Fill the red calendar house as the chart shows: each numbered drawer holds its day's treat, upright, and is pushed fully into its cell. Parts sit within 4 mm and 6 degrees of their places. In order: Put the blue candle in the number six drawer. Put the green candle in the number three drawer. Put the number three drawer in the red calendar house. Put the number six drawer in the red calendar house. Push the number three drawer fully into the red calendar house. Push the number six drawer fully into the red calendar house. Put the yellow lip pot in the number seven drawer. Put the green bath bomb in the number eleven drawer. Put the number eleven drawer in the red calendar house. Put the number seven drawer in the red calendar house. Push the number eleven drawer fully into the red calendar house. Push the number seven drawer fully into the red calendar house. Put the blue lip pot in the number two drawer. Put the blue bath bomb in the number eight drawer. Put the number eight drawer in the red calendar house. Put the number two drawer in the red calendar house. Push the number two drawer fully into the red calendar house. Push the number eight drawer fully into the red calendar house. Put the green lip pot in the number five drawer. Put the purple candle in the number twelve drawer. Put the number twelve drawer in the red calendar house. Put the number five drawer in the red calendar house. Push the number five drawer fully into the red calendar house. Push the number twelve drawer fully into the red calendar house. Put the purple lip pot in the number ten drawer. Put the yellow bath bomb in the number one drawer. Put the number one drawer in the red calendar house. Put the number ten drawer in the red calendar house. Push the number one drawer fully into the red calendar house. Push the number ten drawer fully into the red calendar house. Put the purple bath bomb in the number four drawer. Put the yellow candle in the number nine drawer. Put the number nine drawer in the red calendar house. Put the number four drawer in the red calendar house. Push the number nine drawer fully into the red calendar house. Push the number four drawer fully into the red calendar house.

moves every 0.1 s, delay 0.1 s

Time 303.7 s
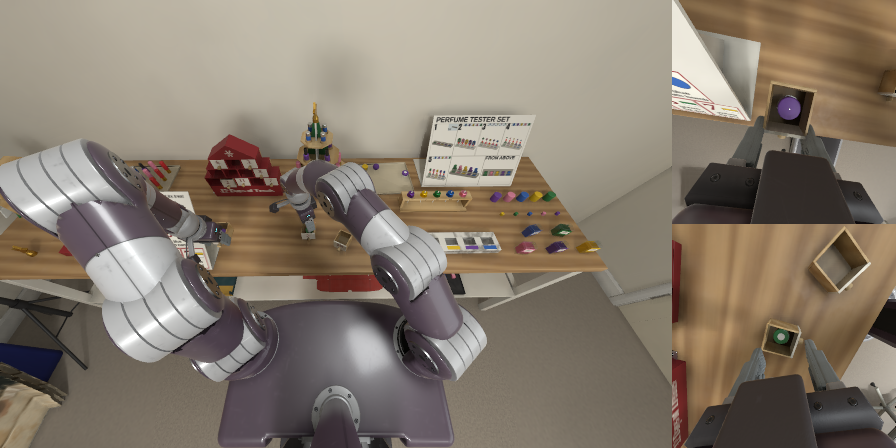C557 R477679368506600505546502411058e507579319 L407662340499597526600500501052e432549294 E500557

R501498489504469496500
R501498489504469496500
R501500488504469496500
R500504489504469497500
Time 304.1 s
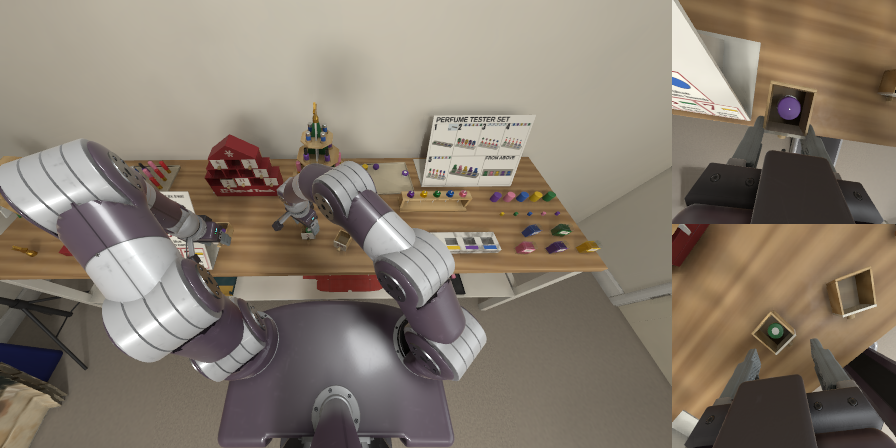C557 R477678363507599515584502446072e507574315 L407662340499597526600500501052e432549294 E500557

R500508491504469497500
R500515495504471498500
R500519497504475499500
R500514498503484500500
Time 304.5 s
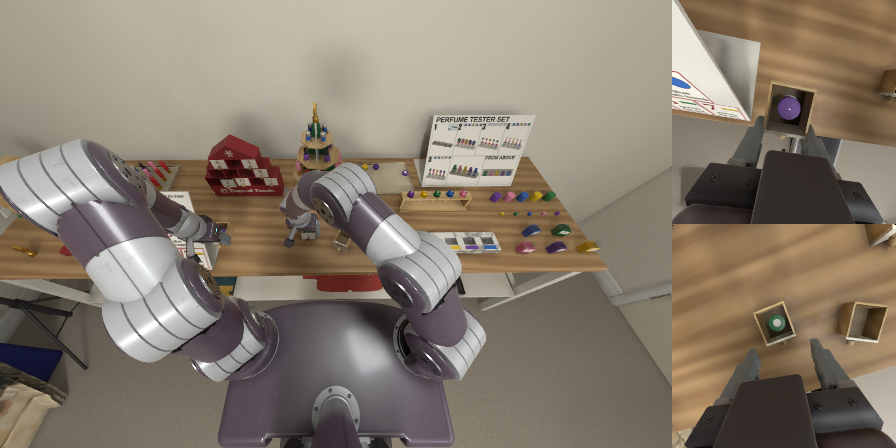C557 R477681360504597523598500483072e506573312 L407662340499597526600500501052e432549294 E500557

hold
hold
hold
hold
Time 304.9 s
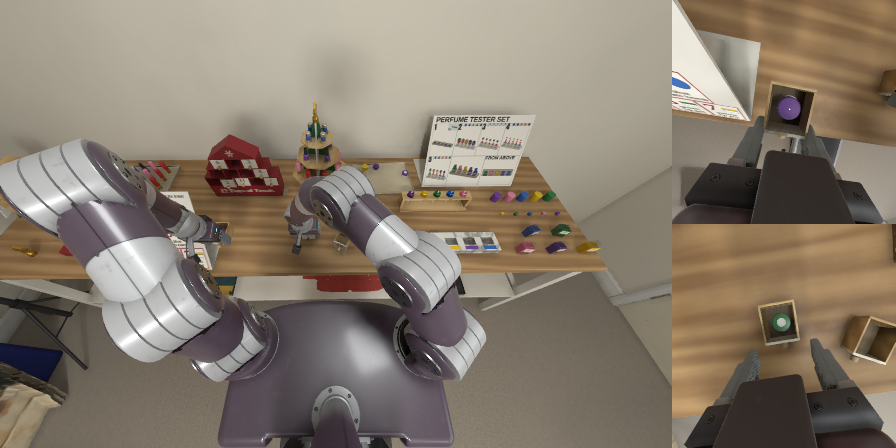C557 R477686360499597526600500502072e506575312 L407662340499597526600500501052e432549294 E500557

hold
hold
R501499500
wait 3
R501509503
R500518506500501499500
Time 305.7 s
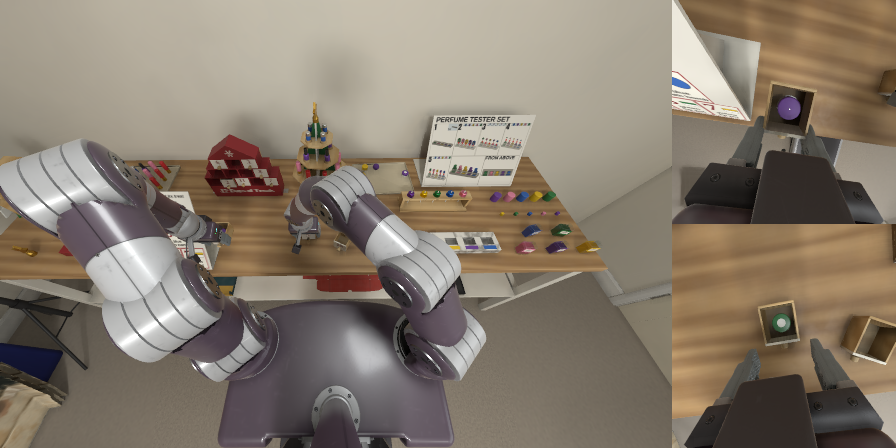C557 R477686360499597526600500501072e506575312 L407662340499597526600500501052e432549294 E500557

R500523507
R500520506
R501513502
hold
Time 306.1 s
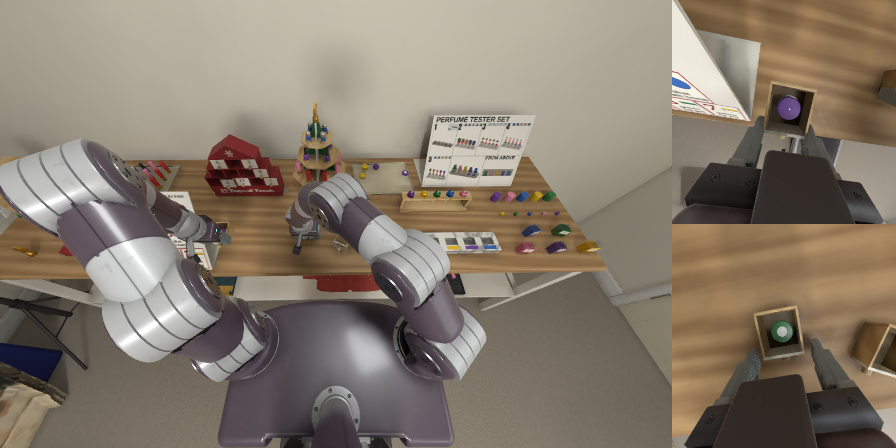C557 R476694363501597525600499500072e504583315 L407662340499597526600500501052e432549294 E500557

R501499499
R501499499500500501460
R501499499500500501460
R501499499500500500460
